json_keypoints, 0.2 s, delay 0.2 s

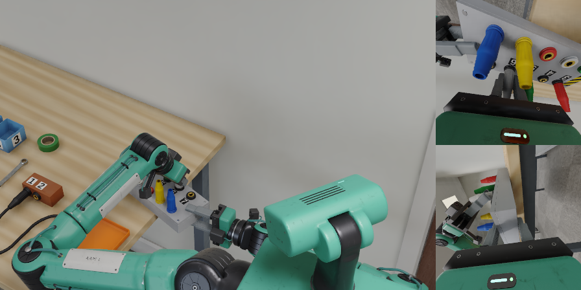R 417 474 22, 1 100 -1, 0 -1 -100, 40. L 477 538 72, 49 -10 -87, 19 98 -1, 21. Camera -701 -144 1438, 66 32 -68, 43 -90 0
{"right": {"points": [415.3, 353.6, 23.0, 416.7, 473.8, 52.1, 416.6, 473.4, -7.8]}, "left": {"points": [418.4, 550.5, 176.4, 480.7, 558.2, 72.1, 472.7, 518.1, 72.4]}}

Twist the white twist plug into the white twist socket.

{"right": {"points": [414.8, 353.4, 23.4, 416.2, 473.4, 48.6, 416.3, 473.5, -1.0]}, "left": {"points": [419.1, 522.3, 177.1, 473.7, 547.3, 72.7, 479.1, 528.0, 72.8]}}
